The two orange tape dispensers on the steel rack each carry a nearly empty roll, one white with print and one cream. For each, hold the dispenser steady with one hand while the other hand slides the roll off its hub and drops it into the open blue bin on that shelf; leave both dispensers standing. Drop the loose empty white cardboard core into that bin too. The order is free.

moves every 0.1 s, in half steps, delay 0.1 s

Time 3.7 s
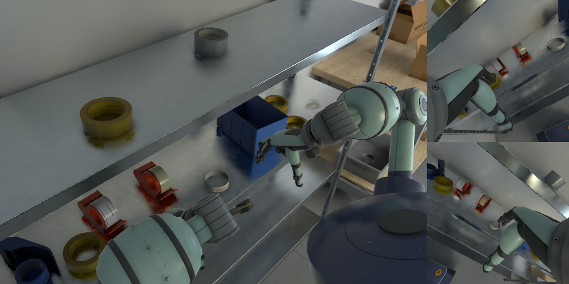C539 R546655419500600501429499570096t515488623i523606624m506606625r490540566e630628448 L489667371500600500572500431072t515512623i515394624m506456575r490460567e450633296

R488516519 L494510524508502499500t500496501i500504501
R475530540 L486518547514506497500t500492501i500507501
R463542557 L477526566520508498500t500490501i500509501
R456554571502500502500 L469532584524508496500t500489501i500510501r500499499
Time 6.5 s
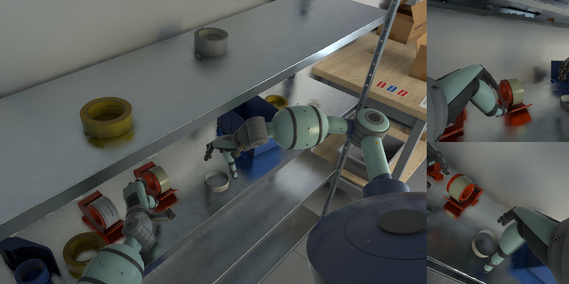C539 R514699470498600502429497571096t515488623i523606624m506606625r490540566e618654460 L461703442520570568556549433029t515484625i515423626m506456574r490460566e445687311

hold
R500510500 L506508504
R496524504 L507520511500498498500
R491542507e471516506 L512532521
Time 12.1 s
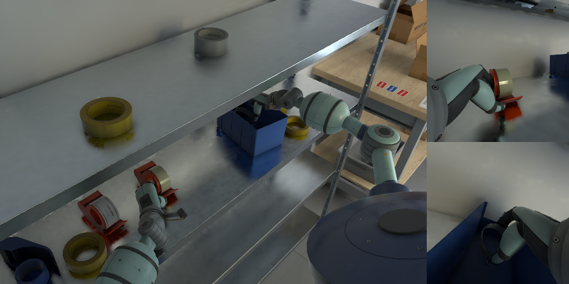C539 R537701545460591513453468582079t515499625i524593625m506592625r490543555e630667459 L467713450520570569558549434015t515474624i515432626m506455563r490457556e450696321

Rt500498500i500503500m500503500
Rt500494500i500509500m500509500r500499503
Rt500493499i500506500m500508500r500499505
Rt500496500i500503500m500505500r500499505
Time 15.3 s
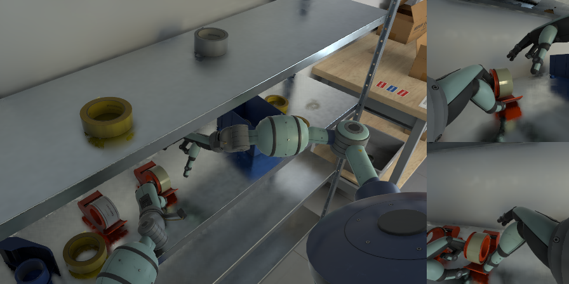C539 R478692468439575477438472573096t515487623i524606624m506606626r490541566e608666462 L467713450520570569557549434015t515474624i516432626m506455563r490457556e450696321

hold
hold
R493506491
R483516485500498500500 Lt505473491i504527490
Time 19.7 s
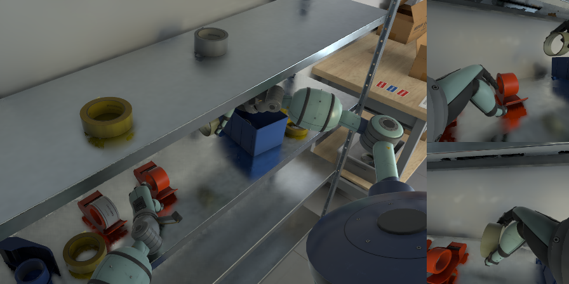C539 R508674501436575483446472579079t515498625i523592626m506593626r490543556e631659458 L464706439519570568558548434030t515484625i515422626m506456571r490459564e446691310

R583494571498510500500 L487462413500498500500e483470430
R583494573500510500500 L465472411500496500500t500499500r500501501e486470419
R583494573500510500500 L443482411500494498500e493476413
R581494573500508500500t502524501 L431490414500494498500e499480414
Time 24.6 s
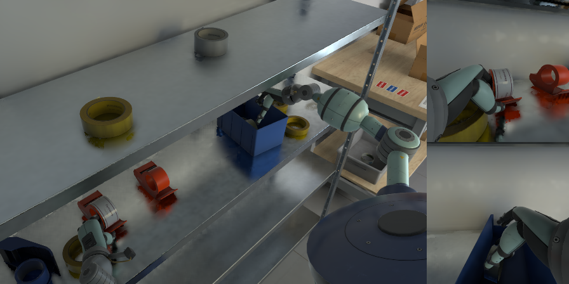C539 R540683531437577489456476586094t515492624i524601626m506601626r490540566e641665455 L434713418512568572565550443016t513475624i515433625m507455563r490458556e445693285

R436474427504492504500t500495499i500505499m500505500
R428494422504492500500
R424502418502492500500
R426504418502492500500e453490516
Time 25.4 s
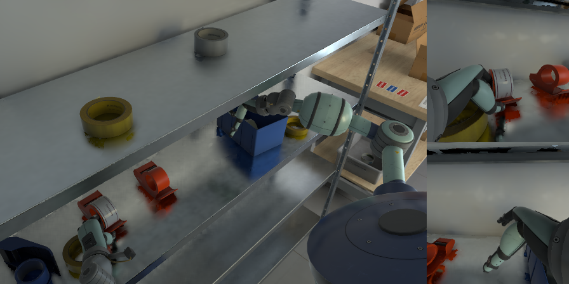C539 R510679499436576486447471580096t515488623i523604625m506606626r490540566e632661458 L434713418512568572565550443016t513475624i515433625m507455563r490458556e445693285

R426504418502492500500e424492516
R426504418502492500500 Lt507471490i505526491r500499500
R426502418502492500500
R426504418502492500500
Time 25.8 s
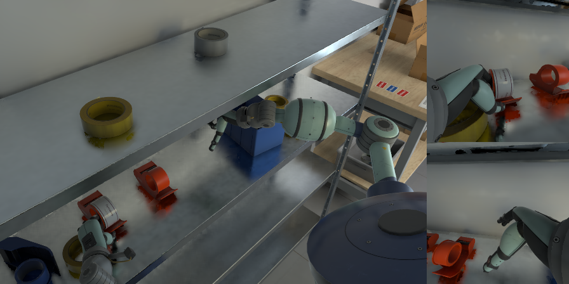C539 R494680482437576483443469576096t515488623i523604625m506606626r490540566e621659460 L434713418511568572565549443015t516475624i517433625m507455563r490457556e445693285

R426504420502492500500
R428506418502492500500e407498503
R428504418502492500500e406498499
R428504418502492500500e406502495
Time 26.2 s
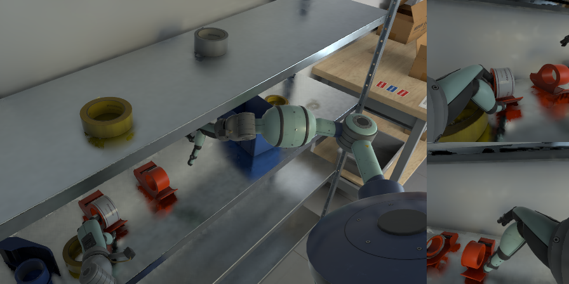C539 R476682463439577480438469572096t515488623i523604625m506606626r490540566e606658461 L434713418511569572566549443015t517475624i519433625m507455563r490457556e445692285

R426504418502492500500e404506490
R428506420502492500500e401504484
R426510424502492500500
R426522426502494500500
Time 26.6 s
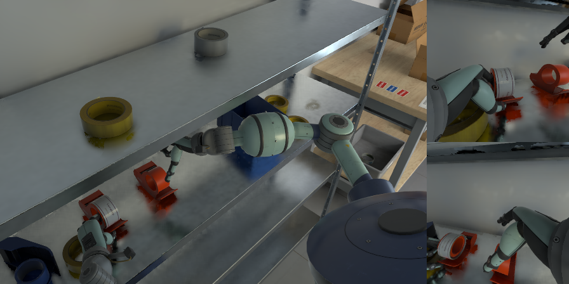C539 R461683449440577478434468568096t515488623i523604625m506606626r490540566e588658458 L434713418511569572566549443015t517475624i519433625m507455563r490457556e445692285

R431532436502496502500
R438538449
R455534466 Lt505471490i500526490
R474524478500500500500
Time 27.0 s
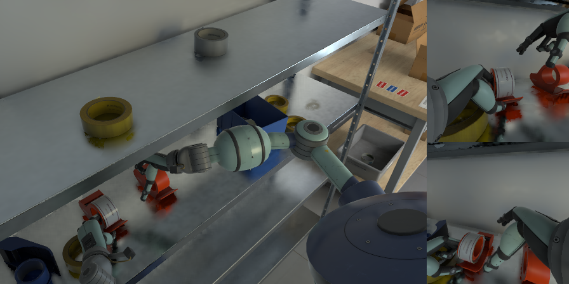C539 R446690437440577477432467566096t515488623i523604625m506606626r490540566e573663454 L434713418512569572566549443015t516474624i519433625m507455563r490457556e445692285

R489512489
hold
Lt508471490
hold
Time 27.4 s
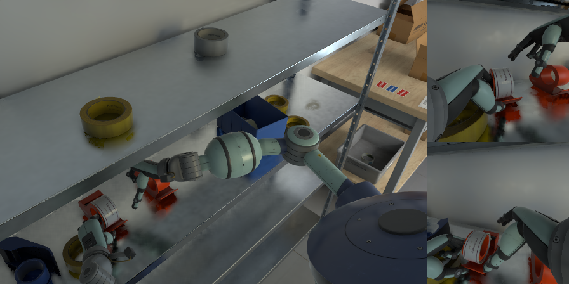C539 R444692435440577477432467566096t515488623i523604625m506606626r490540566e571664453 L434713418512568572565550443015t515475624i516433625m507455563r490457556e445692285

hold
hold
hold
R502500496
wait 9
R495508492
R485516487
R472530478
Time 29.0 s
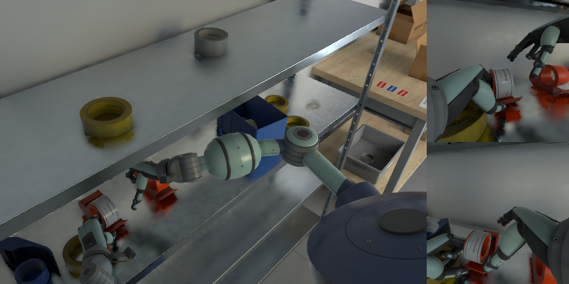C539 R441695434440577477432467566096t515488623i523604625m506606626r490540566e569666452 L434713418512568572565550443015t515475624i516433625m507455563r490457556e445692285

R462538473
R464538473 L502504498498500498500
R474530480t500507502i500498501m500499500
R483524487t500511502i500495501m500495500
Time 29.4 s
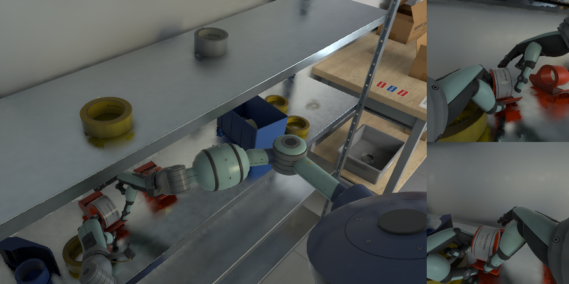C539 R434701430440577477432467566096t515489623i523604625m506606626r490540566e561670448 L434713418512568572565550442015t516475624i516433625m507455563r490457556e445692285

R489520491t500513501i500492500m500492499
R494512494t500512500i500490500m500490500
Rt500498500i500490500m500490500
Ri500496500m500489500 L502504496
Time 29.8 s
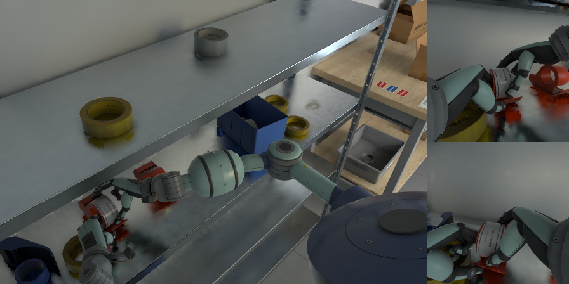C539 R433704429440577477432467566082t515496624i524592626m506594626r490540566e559672447 L434713418512568572565550442015t516474624i516433625m507455563r490457556e445692285

Rt501510501i500499500m500499500
R502500496500498500500t501526500i500496501m500498500r500500498
Rt501536498i499490501m500493500r500500497
Rt501534497i499486500m500487499
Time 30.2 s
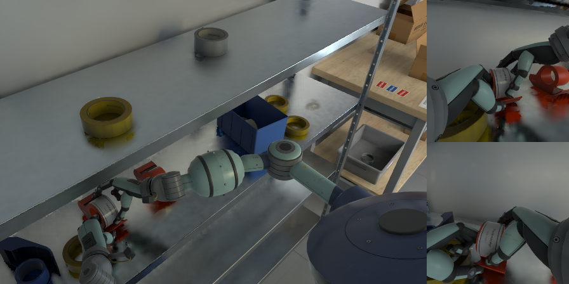C539 R433704428440577476431467565078t515502625i524594626m506596626r490540564e560672447 L434712418512568572565550443015t516474624i516432625m507455563r490457556e445692285

R502500502t501531498i499484501m500485499r500500497
R507500509r500500497
R517498515
R524500524r500501497
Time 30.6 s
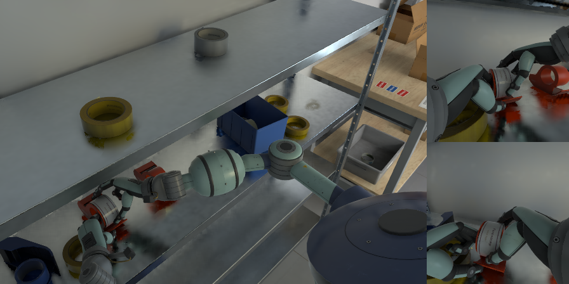C539 R434704430441577476431467565078t515501625i524593626m506595626r490540561e561672448 L434713418512568572565550442015t516474624i516432625m507455563r490457556e445692285

R528498528
R530500528
R530500528i498486500r500501497
R528500524e513492509
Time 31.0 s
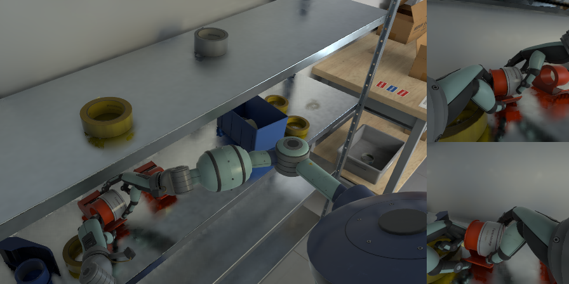C539 R439704436440577476432467565078t515501625i524593626m506595626r490542558e567672451 L434713418512568572565550442015t516474624i516432625m507455563r490457556e445692285

R521500518e506492502
R511498509e494500498
hold
hold
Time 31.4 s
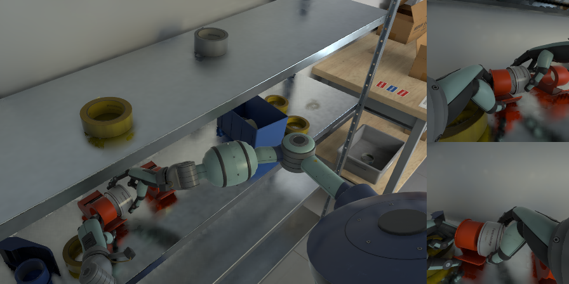C539 R442704438440577476432467565078t515501625i524593626m506595626r490542556e570671453 L434713418512568572565550443015t516474624i516432625m507455563r490457556e445692285

hold
R506488496
R508472499502502498500 Lt504479493i502520493
R514446499504504498500 Lt502493498i501507498
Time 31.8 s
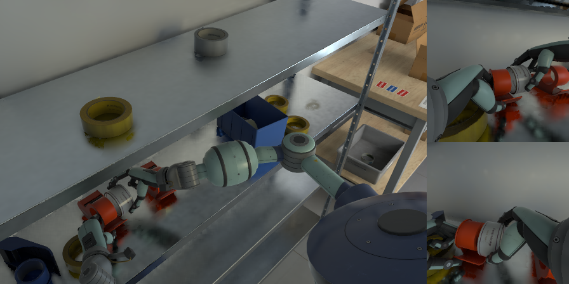C539 R442702439441577477432467565078t515501625i524593626m506595626r490542556e570669453 L434713418512568572565550443015t516474624i515432625m507455563r490457556e445693285

R522424502504506498500 Lt500501500i500499500
R535412513504506498500
R548412526506506496500 Lt501500500i500499500
R565428545506508496500 Lt501500500
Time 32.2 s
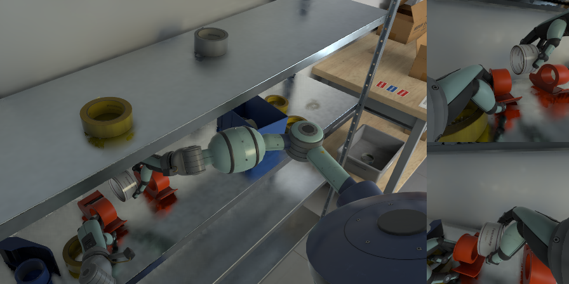C539 R449685442441579483434465567078t515501625i524593626m506595626r490542556e576658455 L434713418512569572565549442018t516476625i516430625m507455563r490457556e445692285

R574448556506508496500 L502498498t501502500i500498500
R579470566506508496500 L495496490498500500500t500507500i500493500m500501503r500501503
R579484570506508496500e561492515 L488488479t500509500i500489500m500501507r500501505
R579492572504508496500 L483472467498498500500t499506500i499494500m500502507r500501505
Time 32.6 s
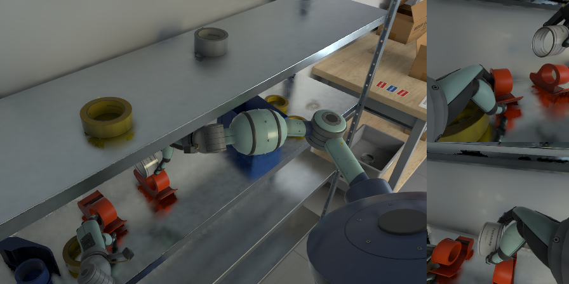C539 R465678456442581490438464569078t515501625i524593626m506595626r490542556e592653459 L432713416512569571566548442027t516482625i516423625m507456566r490458559e445690284

R581492571506506496500 L486456453t499501500i499500500m500500506r500501505
R581494571506506496500 L501442440498502500500t499502500i499499500m499500505r500501504
R581492573506508496500 L519434433t499505500i500495500r500501504
R581492571504508496500 L535440433500504500500t499509500i500491500m500500502e506454452
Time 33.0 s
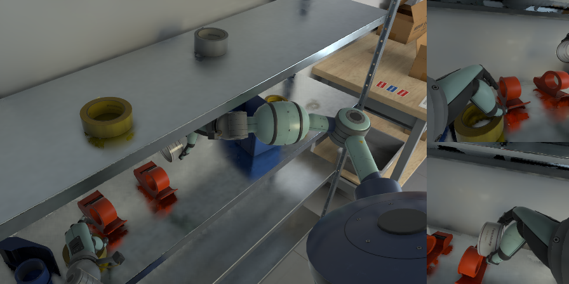C539 R481676472443582497441462571078t515501625i524593626m506595626r490542556e609654460 L432701405512570570566547441032t515486625i515420625m506457573r490459565e445681272

R581492571506506496500e550502498 L545454437t500511500i500489500
R581494573506506496500 L538468451500504500500t500511500i500489500
R579490572506508496500 L526480470t500511500i500489500
R579494572504508496500 L513492487t500511500i500491500
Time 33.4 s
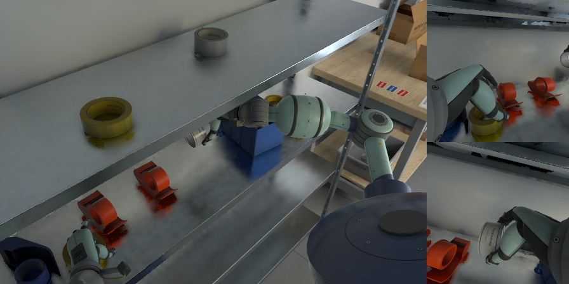C539 R498675488445584503443460572078t515501625i524593626m506595626r490542556e623655459 L439694394514570570564548440053t515499625i515405625m506457574r490459566e448676262

R577494572506508496500 L506498496t501511499i501490499
R579494572506508496500 Lt501509498i501492498
R579492570506506496500
R581490571506506496500e518504495 Lt500503499
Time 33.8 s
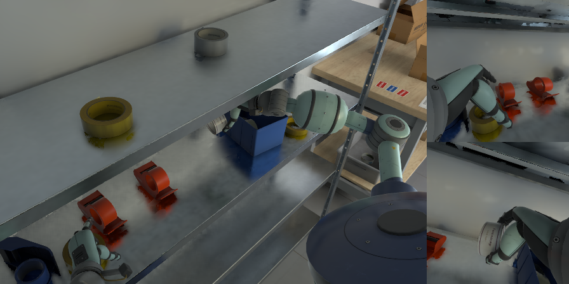C539 R515674504448585509446458573078t515501625i524593626m506595626r490542556e634658457 L439694394514570570564547440070t515511623i515395624m506457574r490459566e448675262

R579492570506508496500e514500495
R579492572506508498500
R579494572504508498500
R581492573506508496500
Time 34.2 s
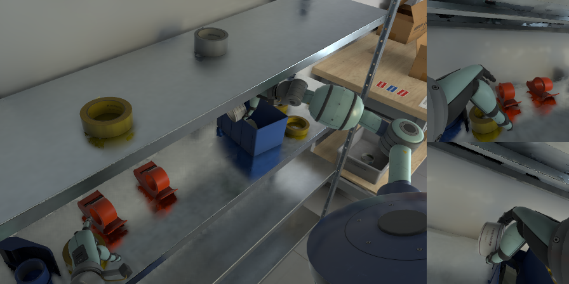C539 R533672522450585516450456575078t515501625i524593626m506595626r490542556e642659454 L439694394514570570564547440072t515512623i515394623m506457574r490459566e448675262

R579492570506508496500
R573494566506506496500
R564494557504506498500
R547496540504504498500
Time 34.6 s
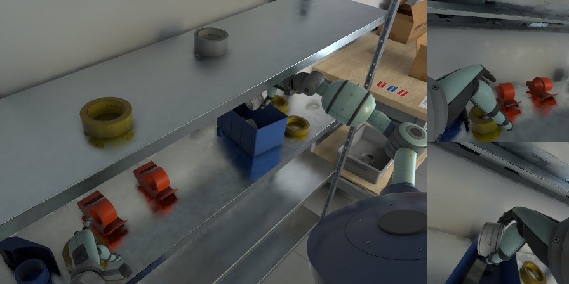C539 R546671535452585521452455575078t515501625i524593626m506595626r490542556e645661453 L440694394514570570564547440072t515512623i515394623m506457574r490459566e448675262

R530496522
R513496507502502500500
hold
hold
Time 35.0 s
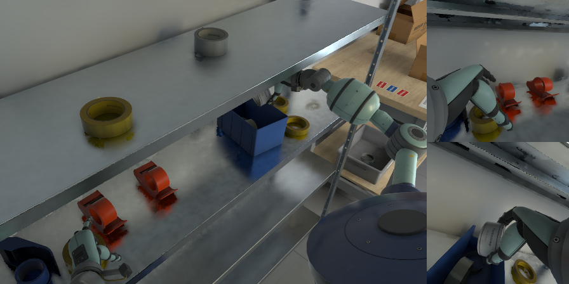C539 R550671539453585523453454575078t515501625i524593626m506595626r490542556e646661453 L439694394514570570564547440072t515512623i515394623m506457574r490459566e448675262

hold
hold
hold
L502498496
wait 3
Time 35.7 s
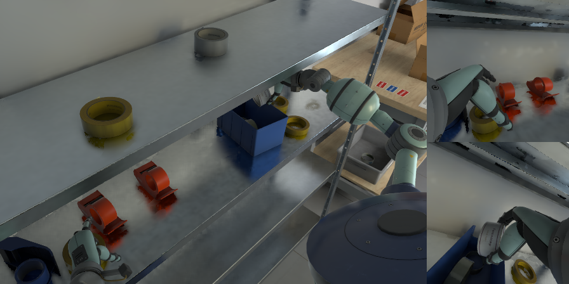C539 R550671539453585523453454575078t515501625i524593626m506595626r490542556e646661453 L439694394514570570564547440072t515512623i515394623m506457574r490459566e448675261

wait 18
Rt503531497i498485500m501486499r500501500
hold
R502504496500500498500
R502514496
R500532496500502494500
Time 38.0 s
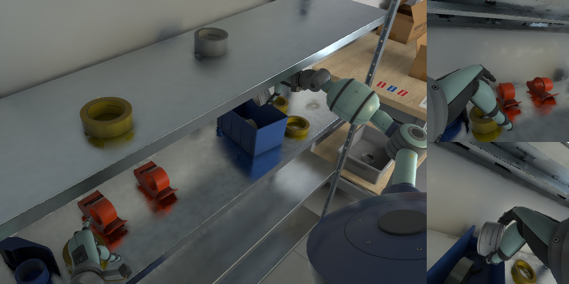C539 R550672539454586523453454575077t516502624i523593625m506595626r490543556e646662453 L439694394514570570564547440072t515512623i515394623m506457574r490459566e448675261

R498552496501504490500t500530498e473496512
R496566496501506486500
R498568496503506486500 L502498498
R498562496501506488500t500515500i499492501m500493500
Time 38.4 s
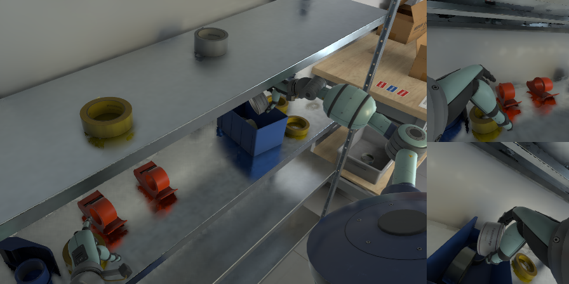C539 R550685539462589526452457577077t515502624i523593625m506595626r490543556e645662453 L439694394514570570564547440072t515512623i515394623m506457574r490459566e448675261

R500544496501504492500t501500500i500501500m500499500
R500522496500502494500t501500500m500501500
Rt501500500i500501500
Rt500501500i500501500m500501500
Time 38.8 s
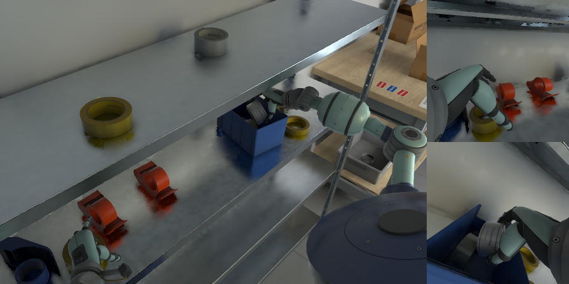C539 R550692539467591527451460577081t516499624i523594625m506596626r490543556e645663454 L439694394514570570564547440072t515512623i515394623m506457574r490459566e448675261

Rt500500501i500501500m500501500
Rt500496500i500504500m500505500
Rt500491500i500506500m500508500r500498505
Rt499494500m500506500r500499505
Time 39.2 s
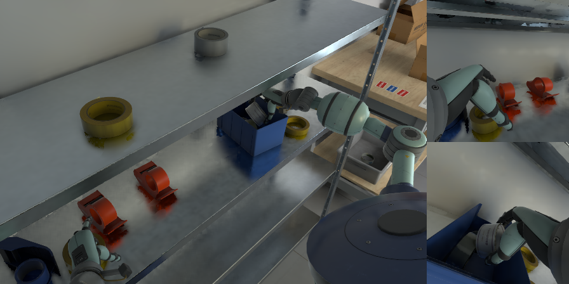C539 R550692539467591527451460577087t516497624i523598625m506600626r490543556e645663454 L439694394514570570564547440072t515512623i515394623m506457574r490459566e448675261

Ri500501500m500501500r500499505
Rm500498500r500499505
Rt500501500m500497500r500499505
hold
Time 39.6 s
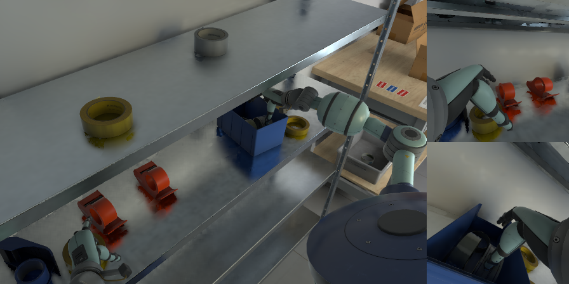C539 R550692539467591527451460577094t515492624i523600625m506602626r490541564e645663453 L439694394514570570564547440072t515512623i515394623m506457574r490459566e448675261

hold
hold
hold
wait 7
R502486496500498504500
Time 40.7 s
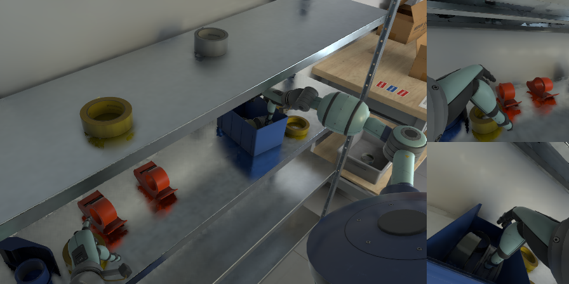C539 R550692539467591527451460577093t515492624i523600625m506601626r490541566e645663454 L439694394514570570564547440072t515512623i515394623m506457574r490459566e448675261

R504470498499496508500
R508442499499496514500
R513424491499494518500
R532424470499492516500
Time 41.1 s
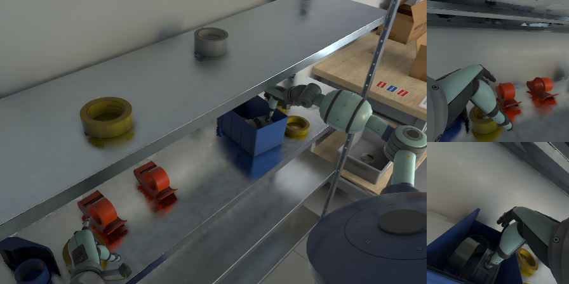C539 R550681539458587525453456576093t515492624i523600625m506601626r490541566e647663452 L439694394514570570564547440072t515512623i515394623m506457574r490459566e448675261

R556438448497494512500t500499500i500502500m500501500
R574460432497498508500t500496499i500505499m500505500
R580478422t500496499i500505499
R581490420t500497499
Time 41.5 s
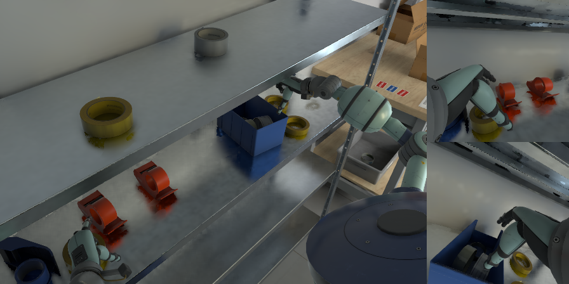C539 R562673528453585523453454575096t515490624i524604625m506604626r490541566e661667444 L439694394514570570564547440072t515512623i515394623m506457574r490459566e448675261

R581490420
R574490426
R567492433e531526464
R550494452
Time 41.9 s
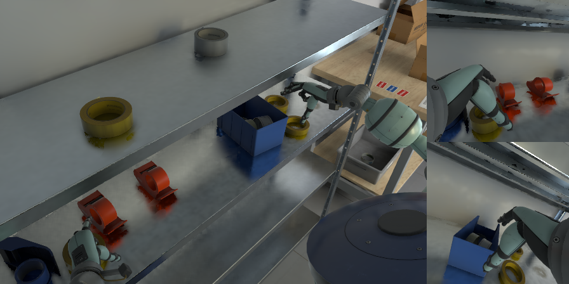C539 R577671512453585523454453575096t515488623i524606624m506606626r490541566e674675431 L439694394514570570564547440072t515512623i515394623m506457574r490459566e448675262

R530494470
R513498485
hold
R502500498500498500500
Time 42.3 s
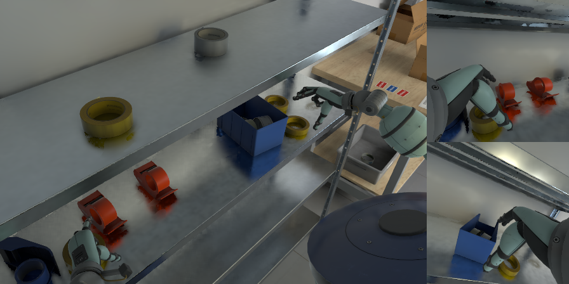C539 R583670506453585523453454575096t515488623i524606624m506606626r490541566e677677428 L439694394514570570564547440072t515512623i515394623m506457574r490459566e448675262

hold
R504498498
hold
hold
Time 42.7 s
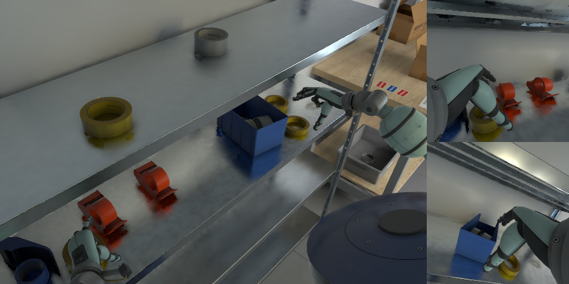C539 R583670506453585523453454575096t515488623i524606624m506606626r490541566e677677428 L439694394514570570564547440072t515512623i515394623m506457574r490459566e448675261

hold
hold
hold
hold
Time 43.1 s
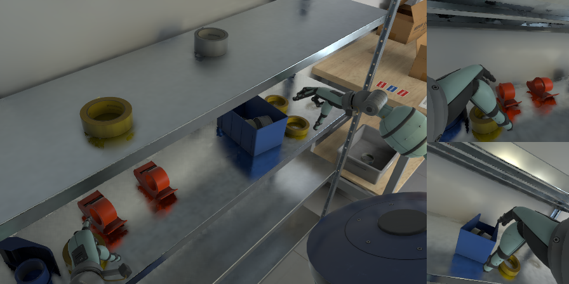C539 R583670506453585523453454575096t515488623i524606624m506606626r490541566e677677428 L439694394514570570564547440072t515512623i515394623m506457574r490459566e448675261

hold
hold
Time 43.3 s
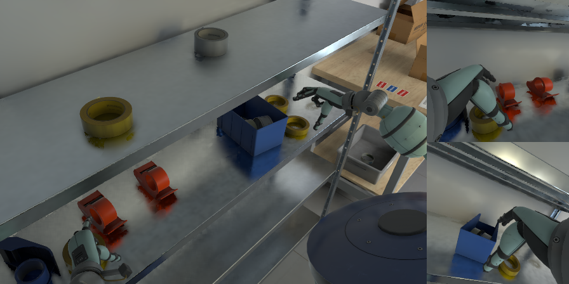C539 R583670506453585523453454575096t515488623i524606624m506606626r490541566e677677428 L439694394514570570564547440072t515512623i515394623m506457574r490459566e448675261

hold
hold
hold
hold
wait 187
done
